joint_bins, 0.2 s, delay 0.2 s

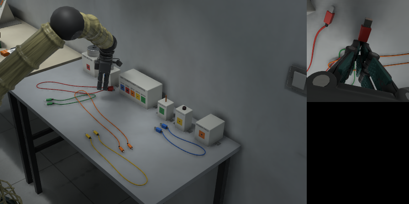R joints 133 19 35 97 -37 -61 70, 738 -88 74, -14 6 -99, -51 -86 2, 6. Torso joints 479. Base. Camera -80 -1534 1005, 53 67 -53, 79 -61 2

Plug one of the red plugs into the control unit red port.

124 134 131 126 113 116 86 15 128 128 128 128
